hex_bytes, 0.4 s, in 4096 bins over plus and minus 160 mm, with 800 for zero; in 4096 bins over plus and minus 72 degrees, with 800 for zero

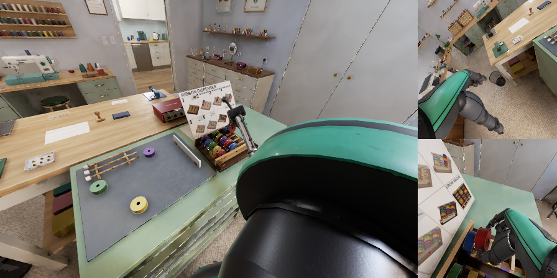R 160 465 696, -27 90 35, 80 0 60, 33, tips 15 13 124, 15 77 126, 6 45 62, -10 43 56, -22 42 50. L -564 108 -185, 0 100 0, 74 0 -67, 96, tips 15 12 123, 21 -106 124, 4 -106 125, -13 -107 122, -28 -104 102. Base. Head -48 37. Camera 563, 3 63 77, 100 -4 0

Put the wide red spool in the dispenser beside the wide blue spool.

7B77FF8D27FA80780CD06800800800800800800800800800800800800800800800800800800800800800000800800800800800800800800800800800800800800800800800800800800
